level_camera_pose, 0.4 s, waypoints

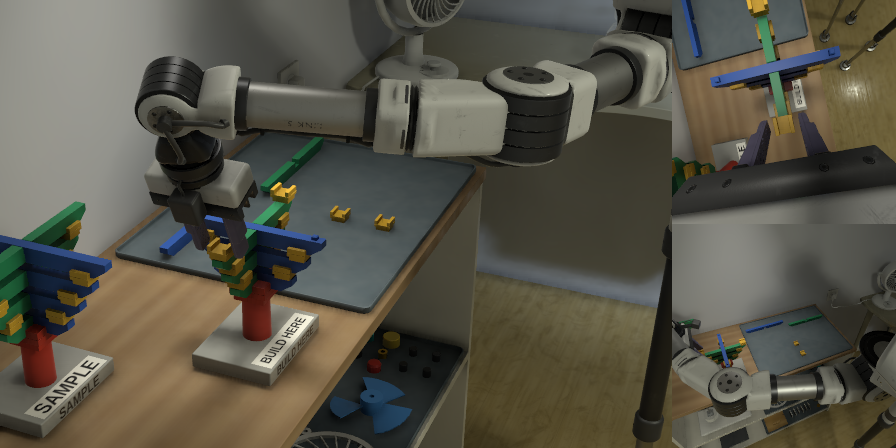R -131 616 1145, 15 93 34, 92 -1 -39, 40. Base. Camera 814, 0 46 89, 100 -1 0
R467654536515593534592499461040 B500500500

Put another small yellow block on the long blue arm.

R470643546
